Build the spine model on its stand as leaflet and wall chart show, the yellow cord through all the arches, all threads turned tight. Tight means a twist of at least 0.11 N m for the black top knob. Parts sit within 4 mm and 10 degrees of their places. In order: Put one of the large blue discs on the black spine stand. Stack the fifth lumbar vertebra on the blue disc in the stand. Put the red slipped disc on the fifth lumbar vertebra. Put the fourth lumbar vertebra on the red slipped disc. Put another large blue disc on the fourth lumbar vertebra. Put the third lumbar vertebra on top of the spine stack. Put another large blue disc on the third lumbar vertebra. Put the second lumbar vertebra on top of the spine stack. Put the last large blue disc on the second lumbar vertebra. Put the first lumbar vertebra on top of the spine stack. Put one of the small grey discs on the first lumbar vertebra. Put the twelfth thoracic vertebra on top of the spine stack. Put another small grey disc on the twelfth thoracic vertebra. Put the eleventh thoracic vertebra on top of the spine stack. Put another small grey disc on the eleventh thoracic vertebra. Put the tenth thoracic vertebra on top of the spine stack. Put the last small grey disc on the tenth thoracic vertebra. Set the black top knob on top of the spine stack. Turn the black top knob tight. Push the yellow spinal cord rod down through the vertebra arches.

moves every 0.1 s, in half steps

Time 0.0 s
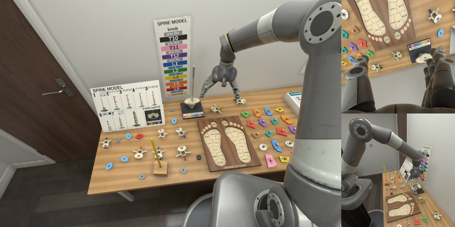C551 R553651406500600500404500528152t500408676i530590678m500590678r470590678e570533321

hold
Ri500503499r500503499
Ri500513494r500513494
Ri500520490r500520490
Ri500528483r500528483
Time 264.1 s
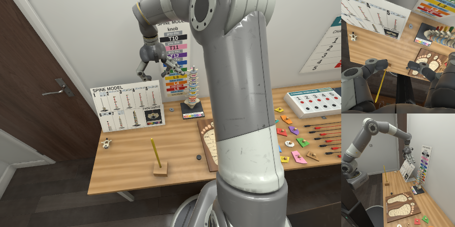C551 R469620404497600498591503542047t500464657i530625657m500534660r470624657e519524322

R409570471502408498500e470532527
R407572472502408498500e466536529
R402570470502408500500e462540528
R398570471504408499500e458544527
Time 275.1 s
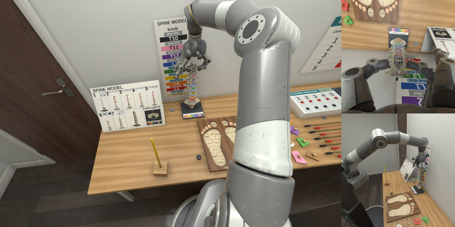C551 R520630431500600501401500489042t500466658i530599675m500531660r470602674e547545337

R500498500t500498500i500520487m500503500r500516490
R500486500t500495507i500519487m500511512r500511493
R501472496t500488516i500511492m500511516r500512490
R501470480500508500500t500488517i500508493r500510491
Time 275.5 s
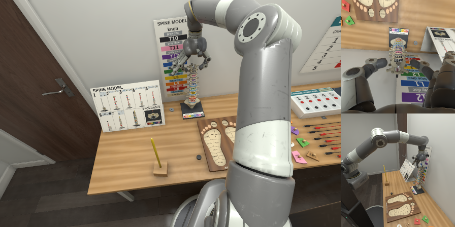C551 R520627431500600501401500490062t500458668i530620661m500543673r470616664e547544336

R502476459500516502500m500505507r500509492
R504486433500528502500m500503504r500509492
R508498408498538502500t500496502i500502498r500508493e540434433
R506508390499544504500t500500499r500505496e541430421
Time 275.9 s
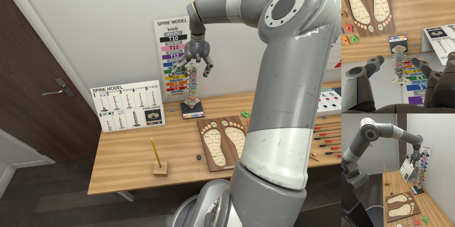C551 R521625414499600502401499514074t500449677i530624657m500547678r470623659e553532326

R506514380499548506500i500501499r500504497e529428413
R505520374499552506500r500501499e516428407
R504522368501554506500e503430402
R499528375501556508500e475432403
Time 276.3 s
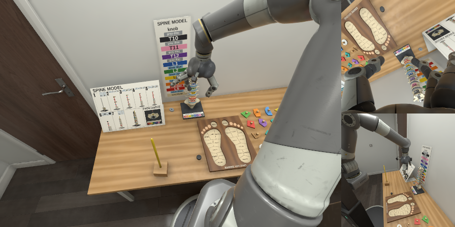C551 R522630387496600505414494551072t500451676i530625657m500547678r470624658e556516305

R495536387502560510500e444440413
R486542421503566508500e441460446
R478544461503570506500
R475546496501570504500r500502498
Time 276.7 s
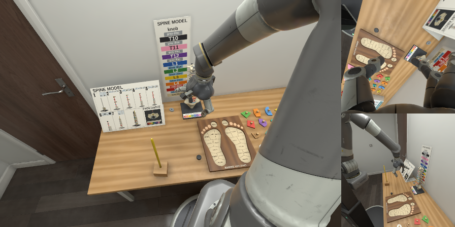C551 R519638373494599510445489583072t500451676i530625657m500546678r470623658e545507293

R474544518500570502500
R472542531500568500500
R471542537502570500500
R472542545502574500500
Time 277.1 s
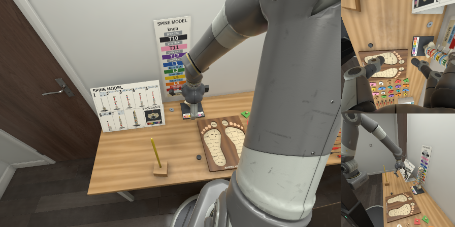C551 R513647378499599512496488599072t500451676i530625657m500547678r470623659e538511303

R471544551502578500500
R472546555502582498500e449542564
R470546557502586498500
R471548561502592500500
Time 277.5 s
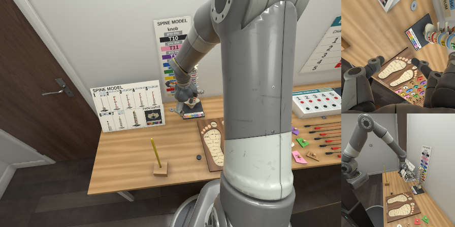C551 R506659391508599509563488577072t500451676i530625657m500546678r470623659e527520317

R469548563502594500500
R469548561502594498500
R471550561502594498500e442574555
R471552561502594498500e452580554
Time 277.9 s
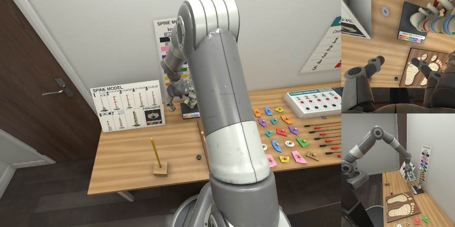C551 R500670405513599501598487515072t500451676i530625657m500546678r470623659e513535330

R473552561502592498500e453588552
R473554561502592498500e457594547
R472558557502590500500e466600544
R474560555502584500500e475604538
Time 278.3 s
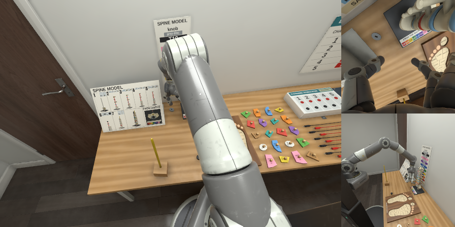C551 R495680416512599493588486455072t500451676i530625657m500546678r470623659e504556341

R481560545502570500500e484598531
R485554535502552500500e491584524
R491544522502532500500e500560514
R496532511502516500500e503534506
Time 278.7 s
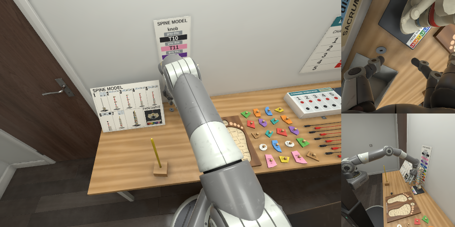C551 R491693424509599488561485422072t500451676i530625657m500546678r470623659e501576347

R501518504502506502500e501514504
hold
hold
R500500500
